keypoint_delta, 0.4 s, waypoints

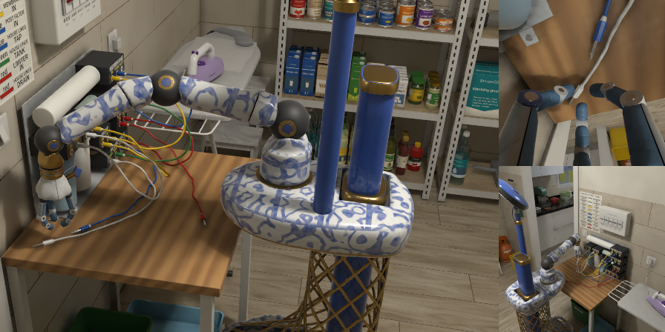R -482 1009 1484, -4 100 2, 50 4 -87, 24, tips 0 -20 146, 17 10 146, -17 10 147. Base. Camera 1075, 2 48 88, 100 -4 0

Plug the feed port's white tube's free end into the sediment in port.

R502548486503500494498499502t500501500i499500500m501499500 B500500500
